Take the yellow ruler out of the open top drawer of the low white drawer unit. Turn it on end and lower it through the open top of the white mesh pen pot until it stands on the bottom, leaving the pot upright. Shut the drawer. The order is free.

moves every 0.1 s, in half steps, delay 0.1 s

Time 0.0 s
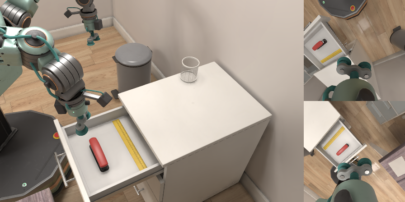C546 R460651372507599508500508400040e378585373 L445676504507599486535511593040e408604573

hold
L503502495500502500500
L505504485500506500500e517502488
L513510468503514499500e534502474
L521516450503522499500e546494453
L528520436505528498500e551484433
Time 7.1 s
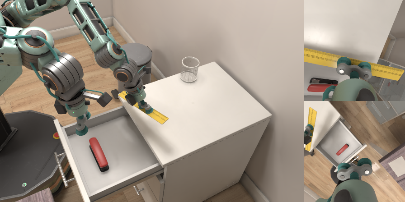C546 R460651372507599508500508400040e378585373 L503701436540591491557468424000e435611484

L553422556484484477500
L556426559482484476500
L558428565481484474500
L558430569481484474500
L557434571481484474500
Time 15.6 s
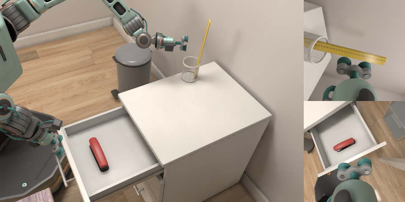C546 R429700387541589520529509405040e365597341 L545683514600506499506400500040e443621541

R467602520504484473500
R473604520505482471500
R478606518505482471500
R485602513506482474500
R494592508503486479500
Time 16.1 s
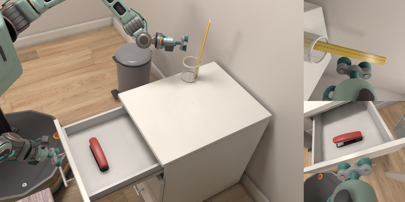C546 R421728393557576531544504410040e374626326 L545683514600506499506400500040e443621541

R497578505501490483500
R500556504
R502534501
R502514501501498498500
hold
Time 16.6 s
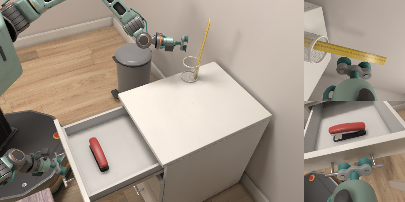C546 R421743394562570535550500413040e373651320 L545683514600506499506400500040e443621541

hold
R509502504
R519502511501500498500
R535504521
R549506532
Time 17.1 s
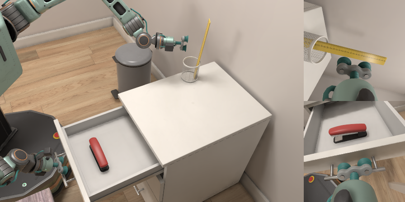C546 R423743396562569536550500413040e375652321 L545683514600506499506400500040e443621541

R567504545501500498500
R587496556502498496500
R596498565502496496500
R598498568502496496500
R598498568502496496500 L500500500
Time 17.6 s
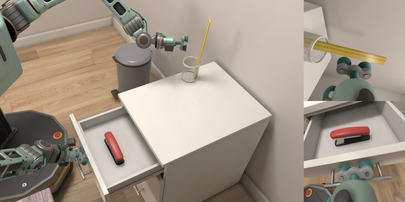C546 R444744409563568538552500414040e392652334 L545683514600506499506400500040e443621541

R598496568502496496500
R597496567502496496500
R597496567502496496500
R592498563502498496500
R586496558502498496500
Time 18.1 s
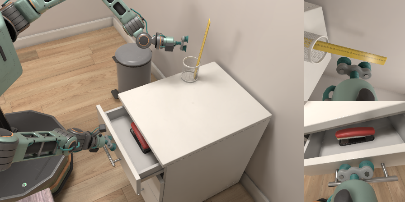C546 R469744426563565542555500416040e406654353 L545683514600506499506400500040e443621541

R575496548
R562496538 L499498502
R547498526
R537498520
R528500515
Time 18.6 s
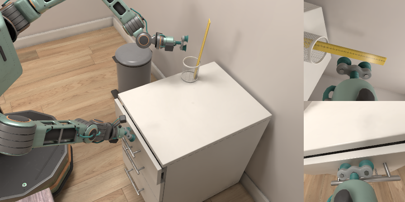C546 R486744436564564543556500417040e413659367 L545682514600506499506400500040e443621541

R522498510
R514500507
R507498503
R500496500
R490496493
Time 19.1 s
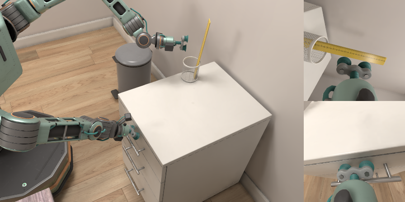C546 R490744439564564543555500417040e414660372 L545682514600506499506400500040e443621541

R474492486
R458488476 L500500500
R447482471
R444480469
R456482477
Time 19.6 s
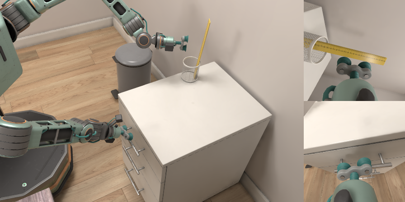C546 R480741433564564542555500417040e412656364 L545683514600506499506400500040e443621541

R472490485
R486496491
hold
hold
hold
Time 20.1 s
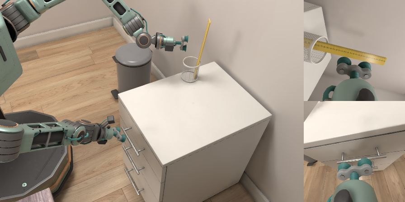C546 R475739430564564542555500417040e409652358 L545683514600506499506400500040e443621541

hold
hold
hold
hold
hold
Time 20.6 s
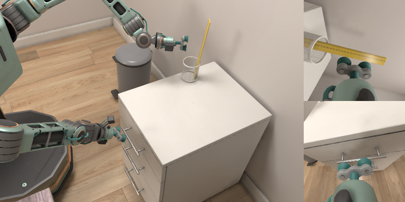C546 R475739430564564543555500417040e409652358 L545683514600506499506400500040e443621541

hold
hold
hold
hold
hold
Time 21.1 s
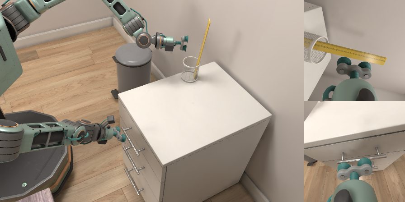C546 R475739430564564543555500417040e409652358 L545683514600506499506400500040e443621541

done
